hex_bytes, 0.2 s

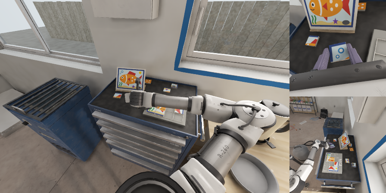R -63 441 505, -15 61 78, 98 1 18, 49. Base. Camera 1469, 0 66 75, 100 0 0

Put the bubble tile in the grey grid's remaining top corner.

8039F58036BE802902A59800800800
